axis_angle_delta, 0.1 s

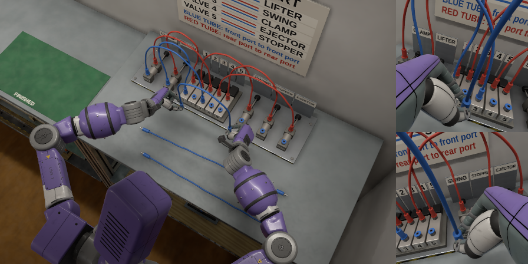R 670 -23 142, 24 66 -71, 93 -36 -2, 2, tips 13 34 124, 16 58 126, 7 45 63, -10 43 56. L 667 191 138, 35 -61 -71, -86 -51 1, 2, tips 13 -34 124, 16 -58 126, 6 -45 63, -10 -43 55. Base. Camera 64 -297 1482, 36 25 -90, 52 -86 -3

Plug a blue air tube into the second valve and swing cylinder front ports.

right position: 1.4 -0.1 -0.3; rotation: 0.00 0.00 -1.00 4.0; gripper: 0.0; thumb: 0.2 1.2 -0.4; index: 0.2 -1.2 -0.4; middle: 0.0 0.0 0.0; ring: 0.0 -0.1 0.1
left position: 1.4 0.0 -0.4; rotation: 0.00 0.00 1.00 9.0; gripper: 0.0; thumb: 0.2 -1.3 -0.4; index: 0.2 1.3 -0.5; middle: 0.0 0.0 0.0; ring: 0.0 0.0 0.0
